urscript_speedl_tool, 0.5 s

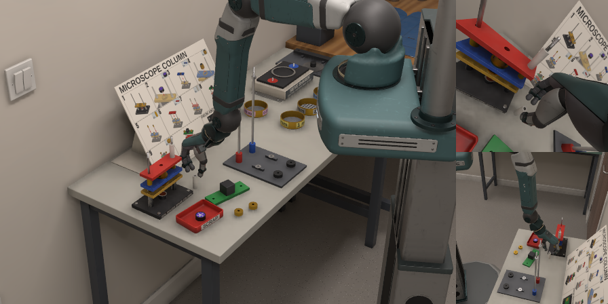R -93 1157 1768, 0 100 0, -70 0 72, 27, tips 15 26 124, 24 68 125, 6 68 125. Base. Camera 1220, 0 53 85, 100 0 0

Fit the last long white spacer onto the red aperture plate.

speedl(in_tool([-0.004, 0.001, 0.047, 0.00, 0.00, 0.00]), a=5)
rq_move(183)
set_thumb([0.000, 0.000, 0.000])
set_index([0.000, 0.000, 0.000])
set_middle([0.000, 0.000, 0.000])
set_base([0.000, 0.000, 0.000])
